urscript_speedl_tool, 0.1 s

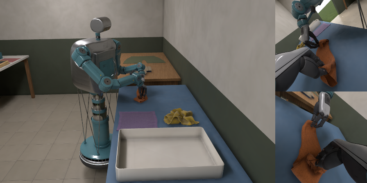R 30 753 1795, -5 100 -4, 67 7 74, 0, tips 15 36 125, 22 50 126, 6 52 125. L 26 747 1967, 1 100 -6, -15 6 99, 0, tips 15 -36 125, 21 -51 126, 2 -49 125. Base. Camera 791, -1 37 93, 100 2 0

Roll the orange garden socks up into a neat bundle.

speedl(in_tool([-0.002, 0.009, 0.008, 0.00, 0.00, 0.00]), a=5) # right
rq_move(255) # right
set_thumb([0.000, 0.000, 0.000]) # right
set_index([0.000, 0.000, 0.000]) # right
set_middle([0.000, 0.000, 0.000]) # right
speedl(in_tool([0.000, 0.000, 0.000, 0.00, 0.00, 0.00]), a=5) # left
rq_move(255) # left
set_thumb([0.000, 0.000, 0.000]) # left
set_index([0.000, 0.000, 0.000]) # left
set_middle([0.000, 0.000, 0.000]) # left
set_base([0.000, 0.000, 0.00])
